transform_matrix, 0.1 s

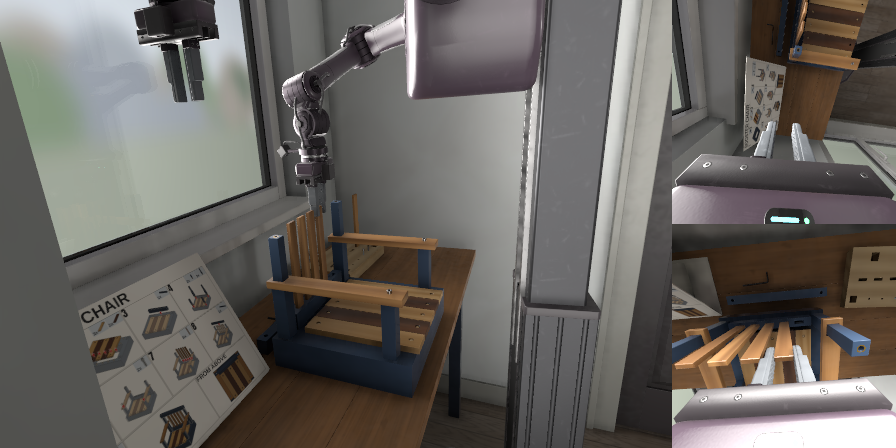R 384 -148 306, 1 0 -100, -13 -99 0, 25. L 456 191 581, 0 0 -100, -100 8 0, 22. Base. Camera 57 740 546, 29 -91 -29, -96 -28 -7
right matrix: 0.991 -0.133 0.008 0.384 -0.133 -0.991 0.001 -0.148 0.008 -0.002 -1.000 0.306; gripper: 0.025
left matrix: -0.077 -0.997 0.003 0.456 -0.997 0.077 -0.004 0.191 0.004 -0.003 -1.000 0.581; gripper: 0.022
base: 0.000 0.000 0.000

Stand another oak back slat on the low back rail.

right matrix: 0.991 -0.133 0.008 0.384 -0.133 -0.991 0.000 -0.148 0.008 -0.001 -1.000 0.304; gripper: 0.040
left matrix: -0.077 -0.997 0.003 0.456 -0.997 0.077 -0.005 0.191 0.005 -0.003 -1.000 0.581
